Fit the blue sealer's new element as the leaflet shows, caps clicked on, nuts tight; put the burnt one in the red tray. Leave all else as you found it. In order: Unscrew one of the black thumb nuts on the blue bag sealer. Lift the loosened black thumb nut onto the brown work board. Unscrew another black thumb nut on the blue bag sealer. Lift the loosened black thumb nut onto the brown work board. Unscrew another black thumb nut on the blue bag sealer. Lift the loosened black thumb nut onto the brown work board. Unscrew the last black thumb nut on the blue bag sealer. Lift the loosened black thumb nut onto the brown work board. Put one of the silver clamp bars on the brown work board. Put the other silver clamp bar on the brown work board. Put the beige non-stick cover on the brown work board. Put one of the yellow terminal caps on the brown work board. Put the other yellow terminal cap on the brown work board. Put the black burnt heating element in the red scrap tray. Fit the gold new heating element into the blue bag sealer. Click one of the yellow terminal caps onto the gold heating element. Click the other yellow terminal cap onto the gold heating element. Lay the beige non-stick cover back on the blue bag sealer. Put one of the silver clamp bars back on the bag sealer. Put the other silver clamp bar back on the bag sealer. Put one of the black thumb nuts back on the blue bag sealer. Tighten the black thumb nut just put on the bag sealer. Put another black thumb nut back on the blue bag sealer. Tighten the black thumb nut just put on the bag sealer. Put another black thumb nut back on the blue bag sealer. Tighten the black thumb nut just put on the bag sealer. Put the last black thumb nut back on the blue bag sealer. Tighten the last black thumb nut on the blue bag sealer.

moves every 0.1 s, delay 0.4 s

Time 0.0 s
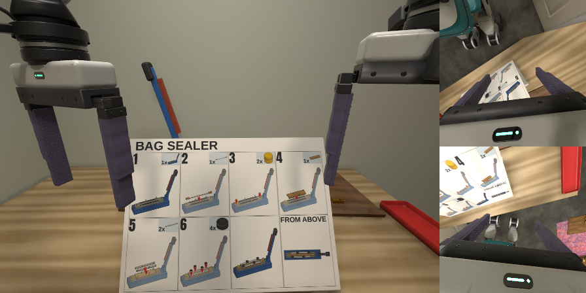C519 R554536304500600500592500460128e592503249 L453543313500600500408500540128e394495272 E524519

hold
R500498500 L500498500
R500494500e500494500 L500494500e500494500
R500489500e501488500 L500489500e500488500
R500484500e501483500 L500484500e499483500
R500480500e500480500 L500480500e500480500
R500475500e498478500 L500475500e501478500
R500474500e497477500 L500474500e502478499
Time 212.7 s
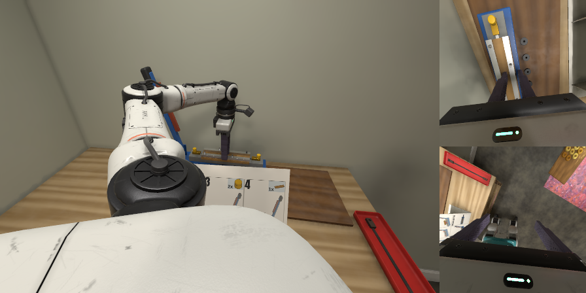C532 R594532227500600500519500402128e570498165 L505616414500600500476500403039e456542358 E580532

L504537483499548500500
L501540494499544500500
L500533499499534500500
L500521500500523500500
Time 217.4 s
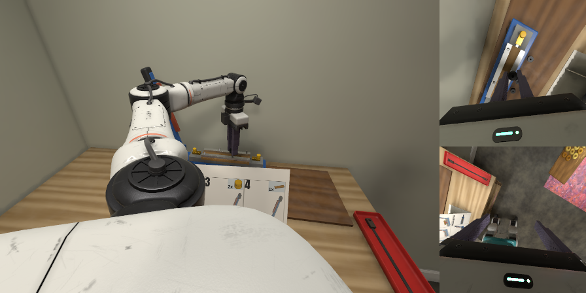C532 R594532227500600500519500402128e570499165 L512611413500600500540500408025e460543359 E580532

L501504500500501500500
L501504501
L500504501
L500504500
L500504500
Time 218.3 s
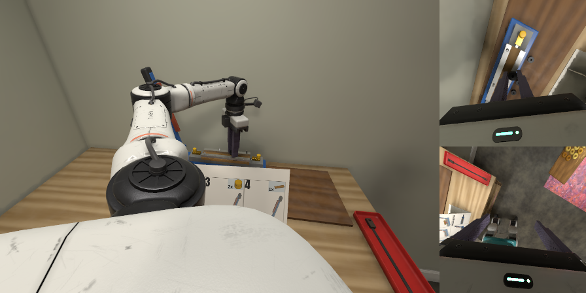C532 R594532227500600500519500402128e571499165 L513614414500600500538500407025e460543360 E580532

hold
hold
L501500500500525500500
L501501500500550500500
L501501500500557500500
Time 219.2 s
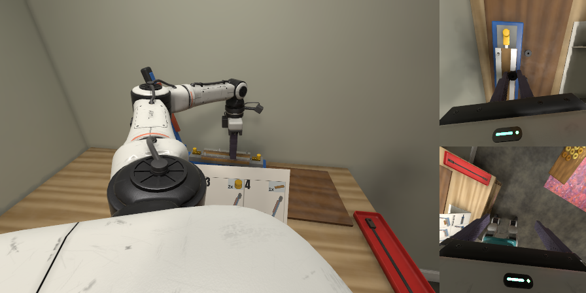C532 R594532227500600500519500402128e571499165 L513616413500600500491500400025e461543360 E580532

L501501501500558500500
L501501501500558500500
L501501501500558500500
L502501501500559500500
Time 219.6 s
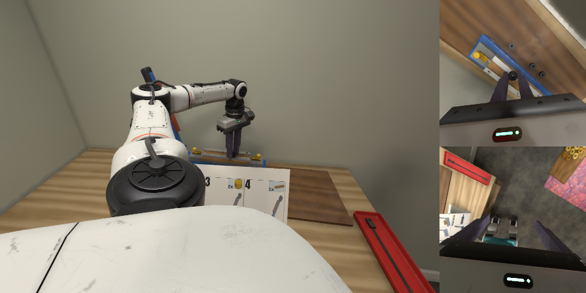C532 R594532227500600500519500402128e571499165 L513616413500600500417500445025e460543360 E580532

L502501501500559500500e500503501
L502501501500558500500
L502501501500558500500
L502501501500558500500
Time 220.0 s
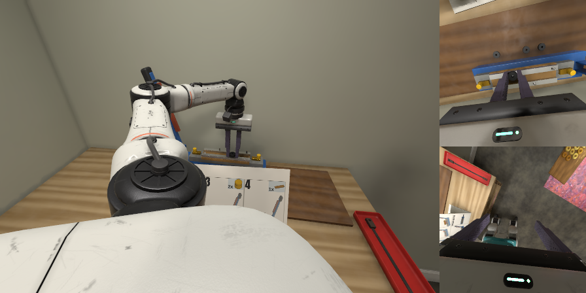C532 R594532227500600500519500402128e571499165 L512616413500600500405500530025e460542360 E580532

L502501501500558500500
L502501501500558500500
L502501500500558500500
Re500499500 L502501500500558499500e500503500
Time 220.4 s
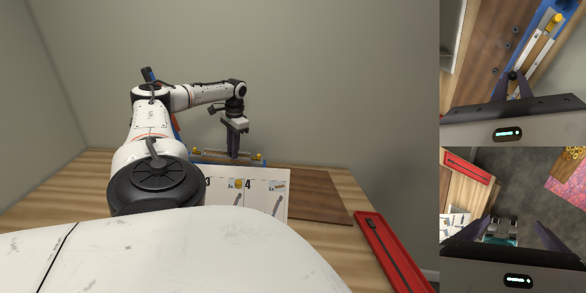C532 R594532227500600500519500402128e570498165 L512616413500600500463500593025e460543360 E580532

L502501500500559499500
L502501500500559500500
L502501500500558500500
L502501500500558500500
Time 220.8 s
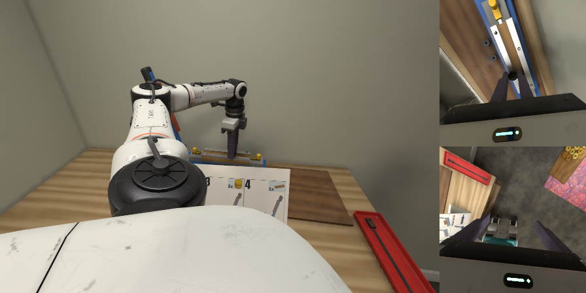C532 R594532227500600500519500402128e570498165 L512616413500600500549500587025e461542360 E580532

L502501500500554500510
L502501500500534500500
hold
hold
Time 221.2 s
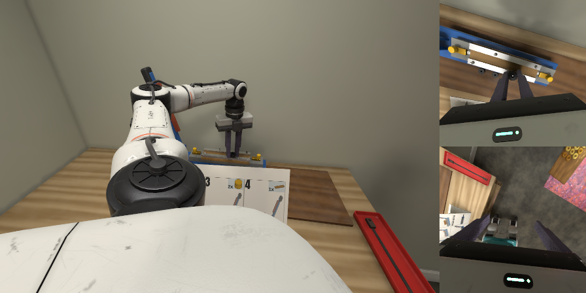C532 R594532227500600500519500402128e570498165 L512616414500600500599500516025e460543360 E580532

hold
L499500500
L499500500500496500500
L499500500500476500500
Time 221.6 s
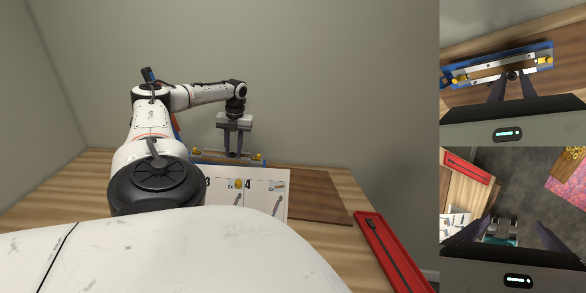C532 R594532227500600500519500402128e570498165 L513616414500600501597500475035e460543360 E580532

L500500500500454500500e500502501
L500500500500445500500
L500500500500444500500
L500500500500443500500
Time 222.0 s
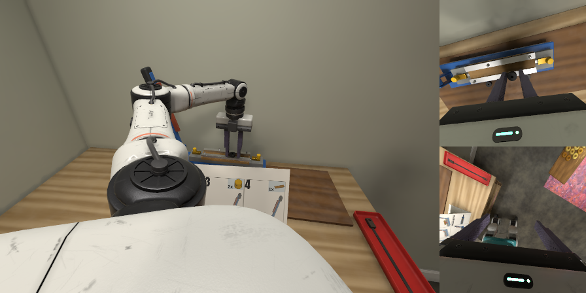C532 R594532227500600500519500402128e570498165 L513616414500600500599500483035e460543360 E580532

L500500500500443500500
L500500500500443500500e499502500
L500500500500443500500
L500500500500443500500
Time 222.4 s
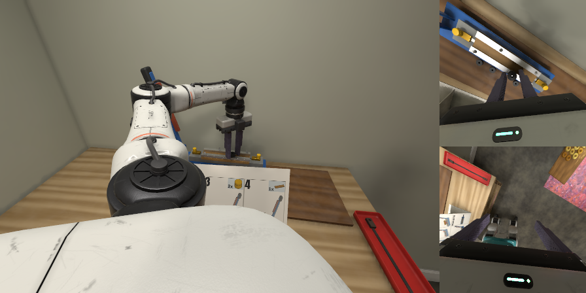C532 R594532227500600500519500402128e570498165 L513616414500600500579500561035e460543360 E580532

L500500499500443500500
L500500500500443499500
L500500500500443500500
L500500500500444500500e500502501
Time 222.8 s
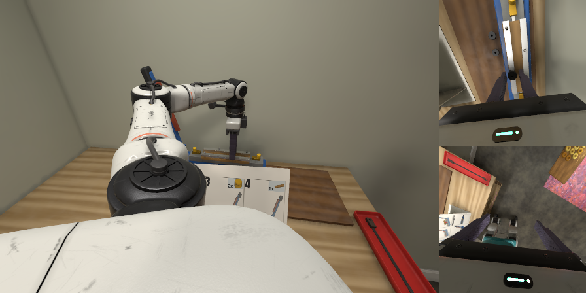C532 R594532227500600500519500402128e570498165 L513616414500600500504500600035e460543360 E580532

L501500500500444500500
L500500500500443500500
L500500500500443500500
L500500500500443499500
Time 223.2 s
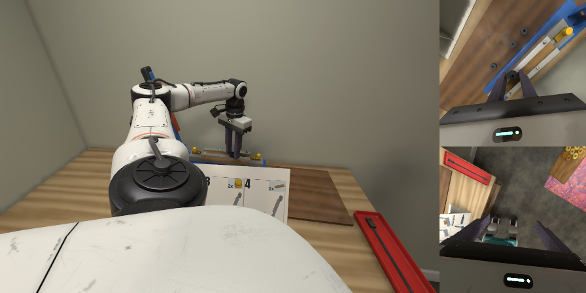C532 R594532227500600500519500402128e570498165 L513616413500600500426500567035e460542360 E580532

L500500500500443499500
L500500500500443500500e499502500
L500500500500443500500
L500500500500444500500
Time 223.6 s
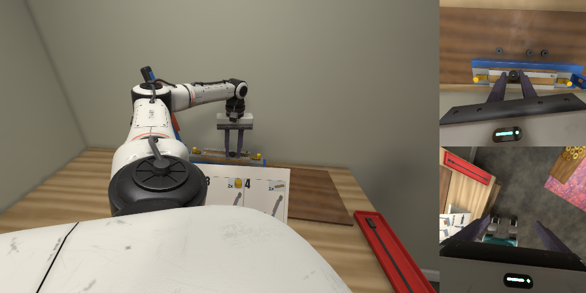C532 R594532227500600500519500402128e570498165 L513616414500600500401500486035e461542360 E580532

L500500500500444500500
L500500500500443500500
L500500500500447500478
Re501500500 L500500500500467499500e498503500
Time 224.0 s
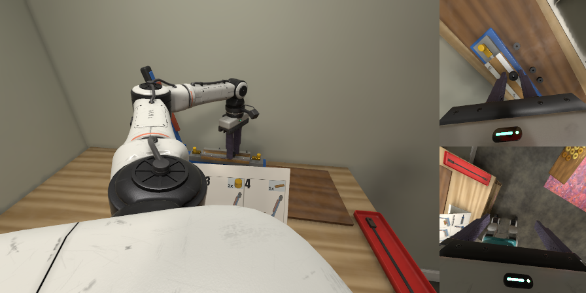C532 R594531227500600500519500402128e570498165 L513616413500600500447500415035e460542360 E580532

hold
hold
L500500500
hold
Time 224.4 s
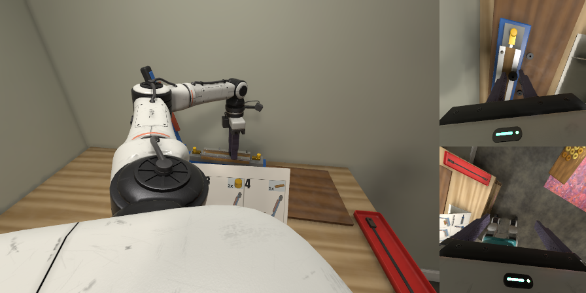C532 R594531227500600500519500402128e570498165 L513616414500600500523500403035e461542360 E580532

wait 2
L500500500501524500500
L500500500501548500500
L500500500501556500500
L500500501501557500500
L500500501501557500500
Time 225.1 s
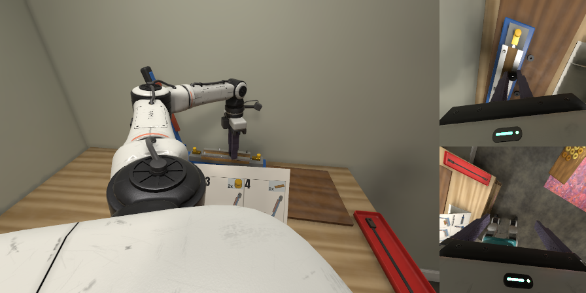C532 R594532227500600500519500402128e570498165 L513616413500600500527500404023e460543360 E580532

L500500501501557500500
L500500502501557500500
L501500502501557500500e499503501
L501500502501556500500
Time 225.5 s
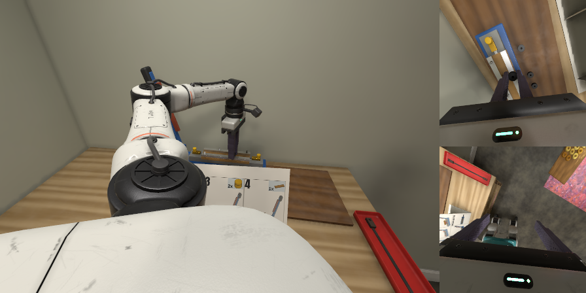C532 R594532227500600500519500402128e570498165 L513616413500600500450500413023e460542360 E580532

L501500502500556500500
L501500502500557500500
L502500502500557499500
L502500502500557499500
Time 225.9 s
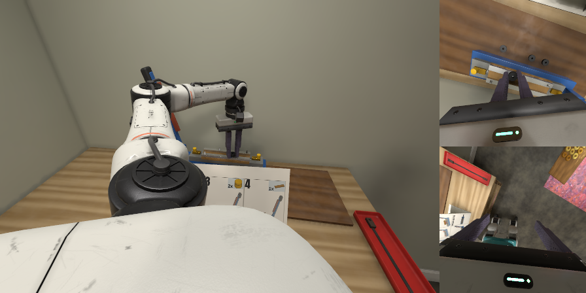C532 R594532227500600500519500402128e570498165 L513616413500600500401500483023e460543360 E580532

L503500502500557499500
L503500501500557499500e500503501
L503500501500557499500
L503500501500557500500
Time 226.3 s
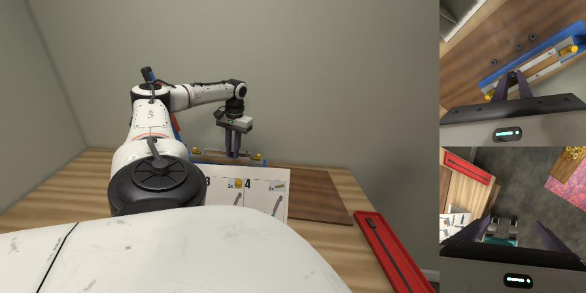C532 R594532227500600500519500402128e570498165 L512616413499600500423500564023e460542360 E580532

L503500500500557500500
L503500500500557500500
L503500500500558500500
L503500499499558500500
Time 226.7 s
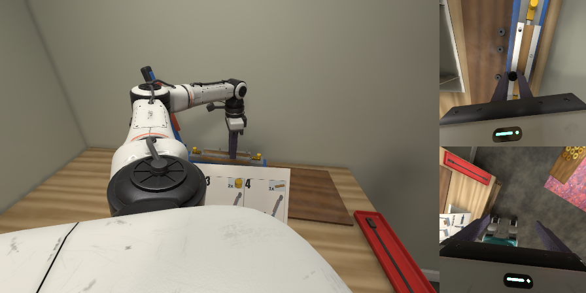C532 R594531227500600500519500402128e570498165 L512616413500600500499500600023e460543360 E580532

L503500499499557500500
L502500499499557500500e500503501
L502500499500553500511
L502500499500533500500
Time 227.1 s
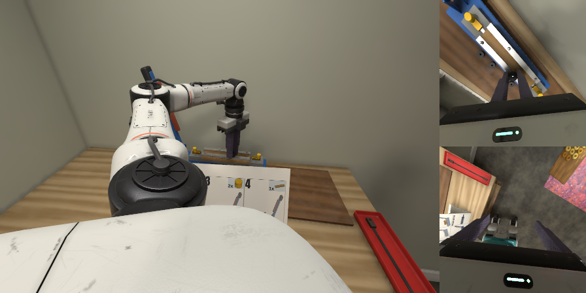C532 R594531227500600500519500402128e570498165 L512616414500600501577500564023e460542360 E580532

hold
hold
L500500500500496501500
L499500500500476500500
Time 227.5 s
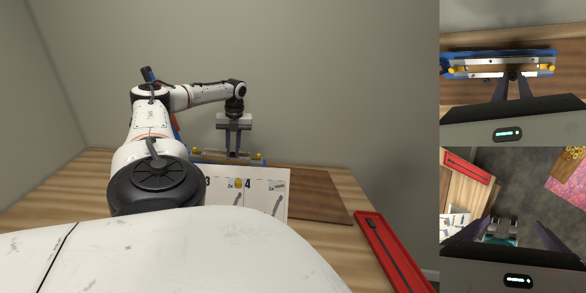C532 R594531227500600500519500402128e570498165 L512616414500600501599500485023e460543359 E580532

L500500500500454500500
L500500500500445500500
L500500500500443500500
L500500500500443500500e499502500
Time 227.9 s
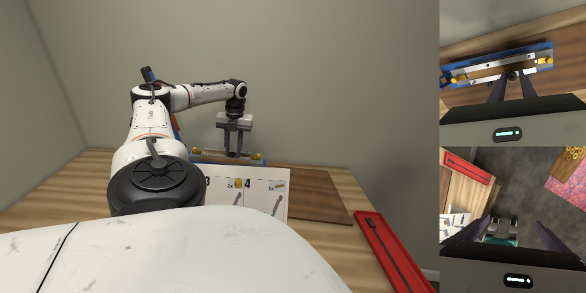C532 R594532227500600500519500402128e570498165 L513616413500600501598500483034e460543360 E580532

L500500500500443500500
L500500500500443500500
L500500500500443500500
L500500500500443500500
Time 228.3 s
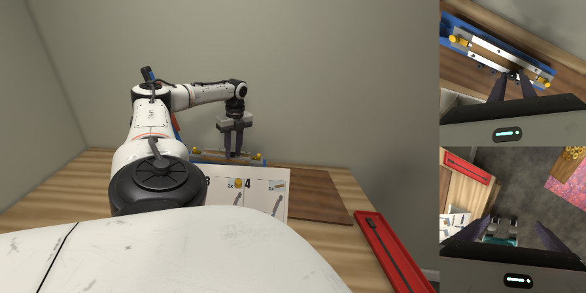C532 R594532227500600500519500402128e570498165 L513616413500600500585500552034e460542360 E580532

L500500500500443500500
Re501500500 L500500500500444499500e499503500
L500500500500444499500
L500500500500443500500
